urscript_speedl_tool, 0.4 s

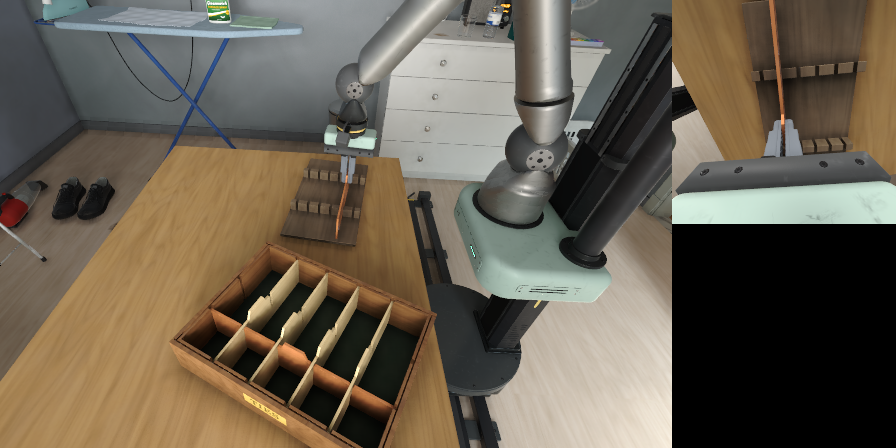R 51 477 707, 0 100 0, -99 0 15, 3. Camera 547, 3 67 75, 100 -5 0

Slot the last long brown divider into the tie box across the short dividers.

speedl(in_tool([0.000, 0.000, -0.040, 0.00, 0.00, 0.00]), a=5)
rq_move(254)
